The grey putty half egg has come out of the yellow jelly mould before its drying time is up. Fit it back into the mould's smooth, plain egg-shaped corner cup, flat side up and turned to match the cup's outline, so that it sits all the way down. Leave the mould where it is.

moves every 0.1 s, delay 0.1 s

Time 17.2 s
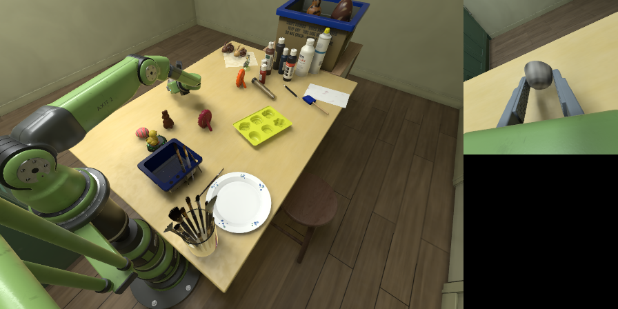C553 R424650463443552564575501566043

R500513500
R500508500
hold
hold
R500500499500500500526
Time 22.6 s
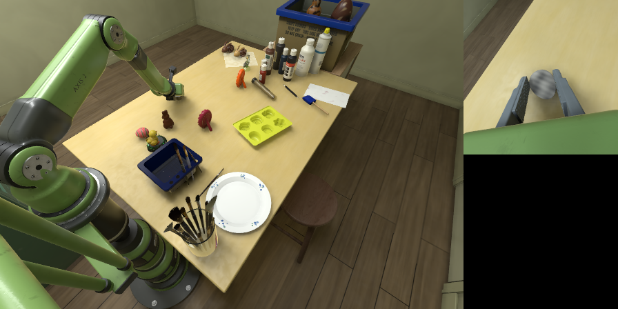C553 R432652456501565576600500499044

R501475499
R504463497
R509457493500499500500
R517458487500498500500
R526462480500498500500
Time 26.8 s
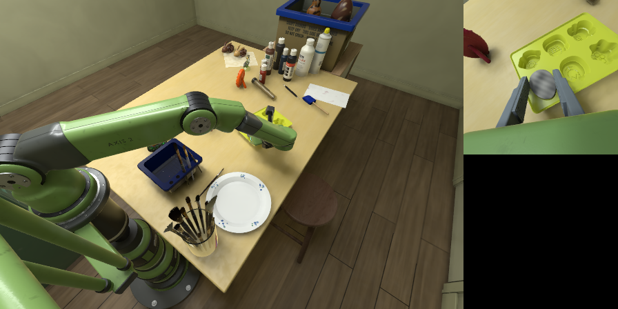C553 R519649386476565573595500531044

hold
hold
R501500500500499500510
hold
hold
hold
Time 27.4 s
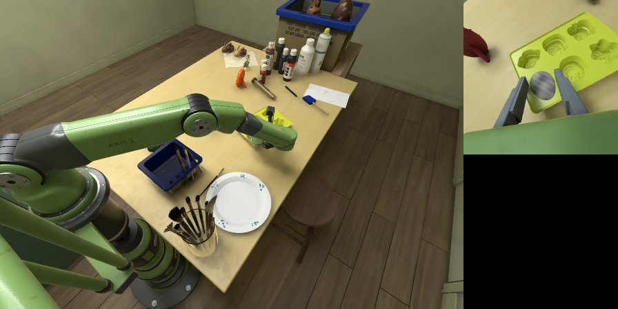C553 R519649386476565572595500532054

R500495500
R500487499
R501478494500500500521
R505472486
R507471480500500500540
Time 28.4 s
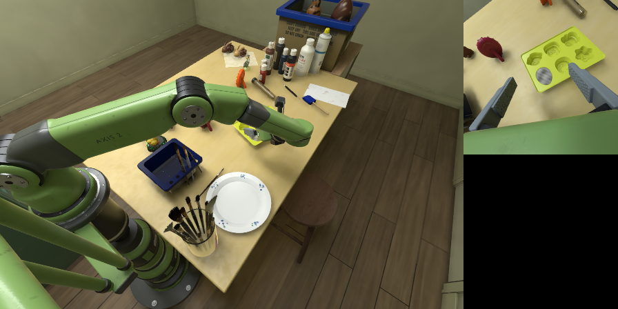C553 R522631375476565572595500532104

R501499499
hold
hold
R500500500
hold
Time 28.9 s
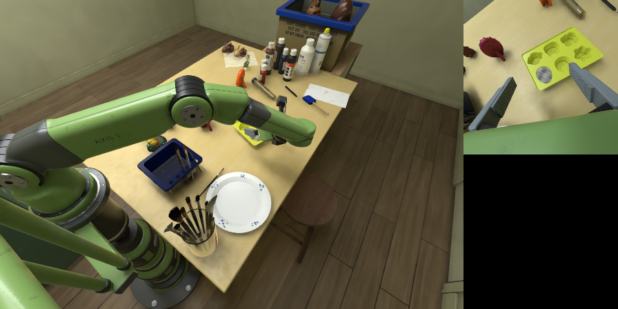C553 R523630374476565572595500532104

hold
hold
hold
hold
hold
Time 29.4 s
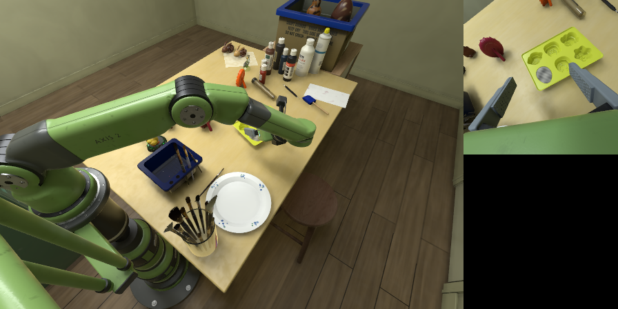C553 R523630374476565572595500532104

done
